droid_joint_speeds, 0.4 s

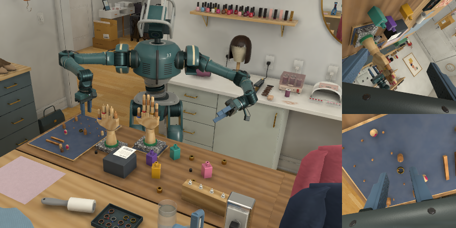R joints 106 76 -105 111 -88 92 -20, 394 -381 160, -3 -5 -100, 81 -58 1, 35. L joints 54 66 -50 80 138 -62 -123, 545 304 212, 37 -85 -38, 72 0 70, 100. Torso joints 436. Base. Camera 2016 -13 960, -89 5 -45, 4 100 3

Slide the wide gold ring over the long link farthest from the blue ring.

[-0.30, 0.45, -0.13, 0.11, -0.25, -0.43, -0.19, 0.68, 0.00, 0.00, 0.00, 0.00, 0.00, 0.00, 0.00, 0.09, 0.000, 0.000, 0.000, 0.000]
